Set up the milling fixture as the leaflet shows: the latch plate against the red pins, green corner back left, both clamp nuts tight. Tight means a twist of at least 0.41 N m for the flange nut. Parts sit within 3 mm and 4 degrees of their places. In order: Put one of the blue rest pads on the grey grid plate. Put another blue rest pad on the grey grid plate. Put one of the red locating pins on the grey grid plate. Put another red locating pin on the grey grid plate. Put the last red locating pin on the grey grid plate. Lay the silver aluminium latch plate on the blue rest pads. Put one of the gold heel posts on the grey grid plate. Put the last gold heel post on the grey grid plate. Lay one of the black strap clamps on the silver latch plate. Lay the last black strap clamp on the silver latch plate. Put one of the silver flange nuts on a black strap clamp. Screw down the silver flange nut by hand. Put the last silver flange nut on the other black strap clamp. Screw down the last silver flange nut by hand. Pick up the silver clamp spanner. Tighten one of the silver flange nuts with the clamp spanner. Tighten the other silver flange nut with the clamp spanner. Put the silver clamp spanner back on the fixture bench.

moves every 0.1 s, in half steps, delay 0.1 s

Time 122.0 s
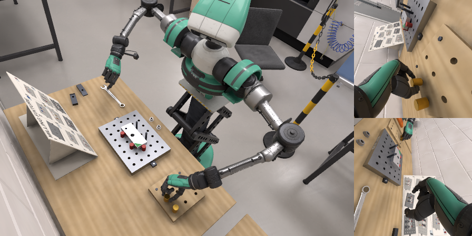C549 R442703471454582466531478407032t515514624i515579625m506544574r490540567l478539560e483652586 L525731342464582456579502439011t515472625i515436626m507456575r490460566l478461560e632665379

Lt501493498i501508498m500500497r500500498l501500498
Lt501489496i502512496r500500497
Lm500500497l501500497
L500496500t501488497i502513496m500500497r500500497
L500486500t501487497i502512497m500500497r500500497l501500497
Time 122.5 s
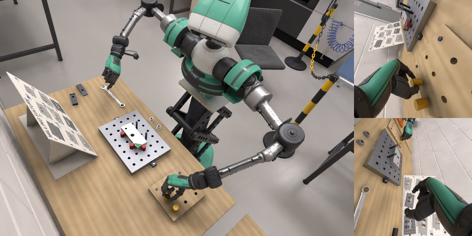C549 R442703471454582466531478407032t515514624i515579625m506544574r490540567l478539560e483652586 L525731342464582456579502439009t515471624i516438625m507456571r490460563l479461557e632665379

L500472500m500500497r500500497
L499462502
L498460510500502500500m500500497r500500497l500500498
L490462537500508500500
L479466567500518500500m500500497r500499497l500500498
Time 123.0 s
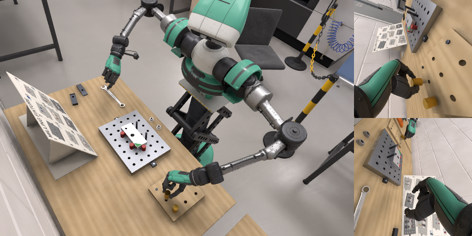C549 R442703471454582466531478407032t515514624i515579625m506544574r490540567l478539560e483652586 L524723343464582456578502438009t515471624i516437626m507456567r491460559l479461554e634664380

L472468586500524500500
L468472595500526500500t501488497m500500497l500499499
L467474597500526500500
L467474597502528501500m500499498r499499499l500499499
L469472598502528501500e473496488
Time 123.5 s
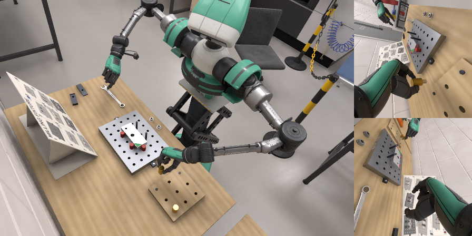C549 R442703471454582466531478407032t515514624i515579625m506544574r490540567l478539560e483652586 L515715370454582466561502420009t515471624i516437626m507456563r490459557l479460552e631664379

L468474600501526498500e467496485
L467472597500526500500r500498499l500499499e465496484
L469476598502526501500
L467474597502526501500
L467472597500526500500
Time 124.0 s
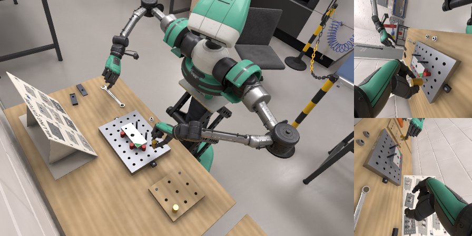C549 R442703471454582466531478407032t515514624i515579625m506544574r490540567l478539560e483652586 L505708397447582479540502408010t515471624i516437626m507455562r490457556l478458551e621663375

L468472595500528500500
L468474595500528500500e431494487
L467476597500526500500e423492490
L468478595502526501500e424494494
L471488584502526501500
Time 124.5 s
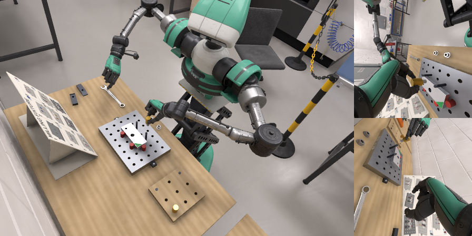C549 R442704471454582466530478407032t515514624i515579625m506544574r490540567l478539560e483652586 L497702421444582491518501402010t515471624i516437626m507455562r490457556l478458551e606662372

L476502568500522500500
L486524546500512500500
L493538525
L498548510
L501552503
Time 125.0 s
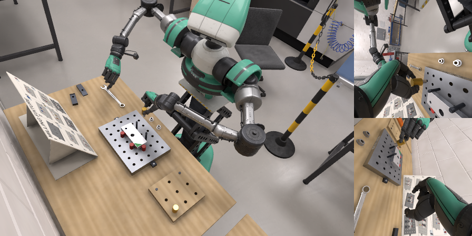C549 R442704471455582466531478407032t515514624i515579625m506544574r490540567l478539560e483652586 L492707435444583498505502400010t515471624i516437626m507455562r490457556l478458551e592664372

L500552500e502516501
L500552500e499514502
L500546500e499516502
L502540501e499518502
L502524501e500510500
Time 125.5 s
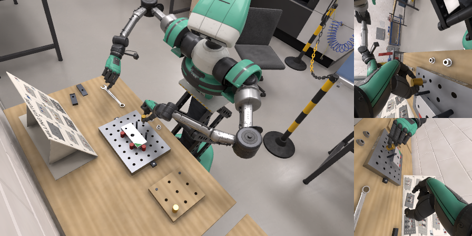C549 R442704471455582466530478407032t515514624i515579625m506544574r490540567l478539560e483652586 L492721435443582498505502400010t515471624i516437626m507455562r490457556l478458551e591669372

hold
hold
L501498498
hold
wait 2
L500502500503500503500
